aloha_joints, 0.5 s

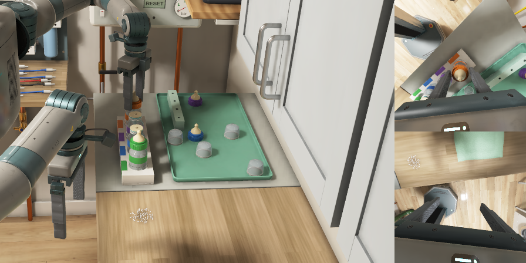R joints 92 63 -80 144 100 -96 82, 375 -281 183, 0 0 -100, 0 -100 0, 128. L joints 83 80 -85 139 -92 89 40, 380 386 115, 0 0 -100, 31 95 0, 58. Torso joints 773. Base. Camera 716 -1343 1052, -6 86 -51, 99 12 8
[1.441, 1.403, -1.476, 2.426, -1.609, 1.562, 0.703, 0.45, 1.605, 1.103, -1.397, 2.517, 1.746, -1.676, 1.426, 1.00, 0.773, 0.000, 0.000, 0.000]

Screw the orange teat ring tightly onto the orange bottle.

[1.431, 1.399, -1.475, 2.430, -1.622, 1.563, 0.406, 0.30, 1.605, 1.102, -1.397, 2.517, 1.746, -1.676, 1.426, 1.00, 0.773, 0.000, 0.000, 0.000]
